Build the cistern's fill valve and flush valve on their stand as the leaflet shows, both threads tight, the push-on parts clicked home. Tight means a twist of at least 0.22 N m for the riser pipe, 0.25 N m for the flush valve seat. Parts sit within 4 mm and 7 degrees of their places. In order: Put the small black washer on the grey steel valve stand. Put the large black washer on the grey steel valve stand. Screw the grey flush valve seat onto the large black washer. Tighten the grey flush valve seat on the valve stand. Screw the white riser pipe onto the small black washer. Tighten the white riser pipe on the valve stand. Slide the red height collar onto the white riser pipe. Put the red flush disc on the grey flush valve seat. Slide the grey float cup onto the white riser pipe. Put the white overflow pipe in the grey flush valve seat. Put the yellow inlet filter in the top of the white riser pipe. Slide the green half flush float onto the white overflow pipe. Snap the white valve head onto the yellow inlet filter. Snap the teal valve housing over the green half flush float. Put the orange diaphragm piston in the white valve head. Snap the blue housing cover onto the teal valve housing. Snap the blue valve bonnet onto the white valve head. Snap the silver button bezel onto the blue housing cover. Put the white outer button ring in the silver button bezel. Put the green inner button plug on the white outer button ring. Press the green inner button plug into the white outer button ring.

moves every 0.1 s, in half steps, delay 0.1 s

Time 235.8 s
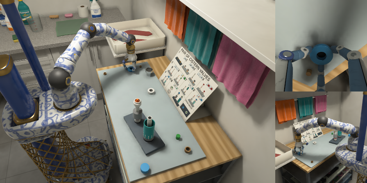C544 R488736558500600500455500589049t500468647i528517647m472516646e428637518

Rm527485487
Ri472483486
hold
R501496497
R501488497
R504478492
R513470472
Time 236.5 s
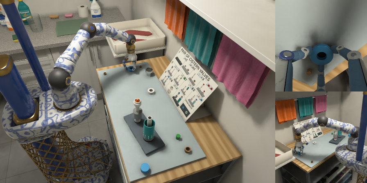C544 R488734558500600500455500589048t500469646i528517647m472516646e428635517

R524464449500502500500e503468484
R532458431500504500500m528486487
R533454417500504500500
R535454410498504501500
R535454410498504501500e511460466
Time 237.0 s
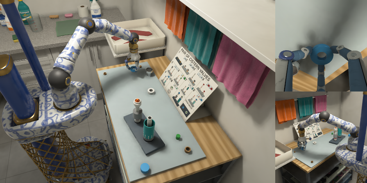C544 R496724541500600501457499590048t500469646i529517647m472516646e430623509

R533456411498506501500e509462467
R530456408498506501500e512464464
R530456408498506501500e511466462
R530456408498506501500e511468462
R525458407500506500500e511470462
